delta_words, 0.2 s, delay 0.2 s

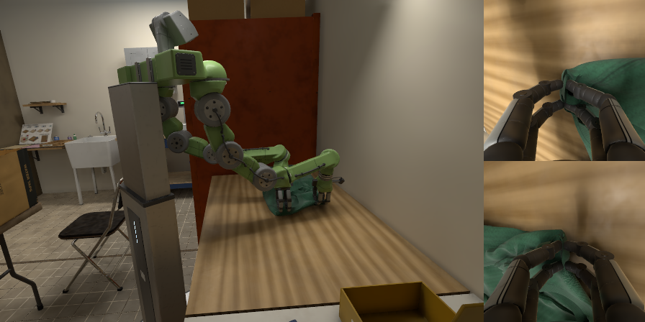R 353 503 1124, -2 93 38, 4 38 -92, 0, tips 19 -9 145, 18 6 144, -18 7 144, -18 -9 145. L 169 502 1042, 2 92 -39, -4 39 92, 1, tips 18 8 144, 18 -9 145, -18 -7 144, -18 7 144. Base. Camera 533, -1 25 97, 100 5 0

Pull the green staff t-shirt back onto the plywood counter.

R down 1t500509496i500488495m500486494r500515493 L right 1 down 4 near 3 tipaway 1 close 1t500491496i500516492m500513493r500486493 B500500500
